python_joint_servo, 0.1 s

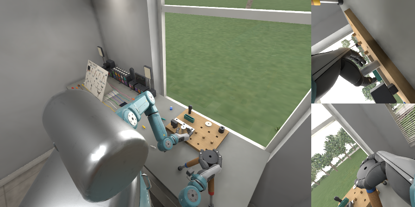R joints 49 4 -83 97 150 41 -18, 421 228 233, 8 99 -9, 100 -9 -3, 35, tips 16 21 123, 24 74 124, 6 68 124. L joints 34 71 -89 118 -31 -95 47, 352 494 75, 16 95 -27, -98 18 5, 48, tips 15 -15 124, 24 -78 126, 7 -79 125. Torso joints 343. Base. Camera 215 -142 863, -4 76 -65, 100 0 -6
right.servo_j([0.858, 0.075, -1.452, 1.697, 2.611, 0.710, -0.317])
right.gripper.move(0.035)
right.move_thumb(0.016, 0.021, 0.123)
right.move_index(0.024, 0.074, 0.124)
right.move_middle(0.006, 0.068, 0.124)
left.servo_j([0.586, 1.232, -1.545, 2.054, -0.540, -1.662, 0.814])
left.gripper.move(0.048)
left.move_thumb(0.015, -0.015, 0.124)
left.move_index(0.024, -0.078, 0.126)
left.move_middle(0.007, -0.079, 0.125)
torso.move(0.343)
base.move(0.000, 0.000, 0.000)

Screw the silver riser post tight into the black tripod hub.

right.servo_j([0.858, 0.075, -1.453, 1.696, 2.607, 0.710, -0.319])
right.gripper.move(0.020)
right.move_thumb(0.016, 0.039, 0.120)
right.move_index(0.023, 0.063, 0.123)
right.move_middle(0.006, 0.060, 0.121)
left.servo_j([0.595, 1.262, -1.533, 2.101, -0.529, -1.669, 0.793])
left.move_thumb(0.015, -0.016, 0.124)
